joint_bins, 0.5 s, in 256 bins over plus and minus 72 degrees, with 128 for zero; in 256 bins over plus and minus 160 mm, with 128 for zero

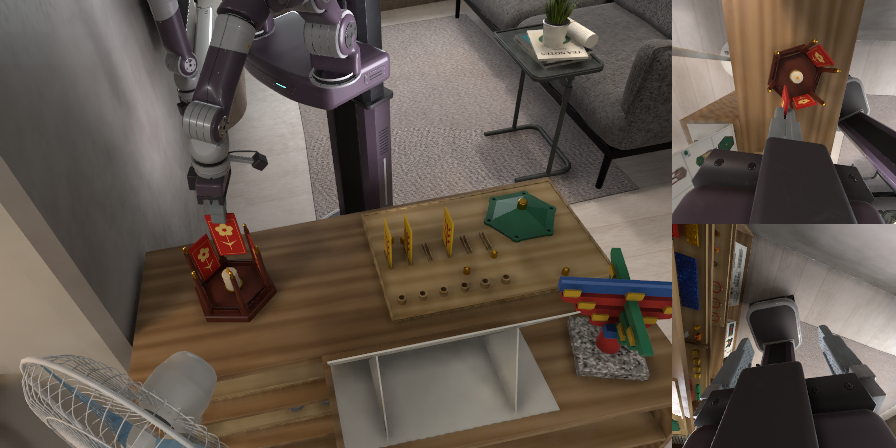R joints -14 25 35 118 0 1 13, 329 -117 170, 0 -1 -100, 0 -100 1, 94. L joints 25 31 25 71 11 49 -71, 524 371 301, 11 -11 -99, -64 -77 1, 3. Torso joints 788. Base. Camera 769 1152 996, -40 -60 -70, -77 63 -10

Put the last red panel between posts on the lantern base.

128 128 128 128 127 128 129 255 124 158 121 103 127 130 128 0 128 128 128 128
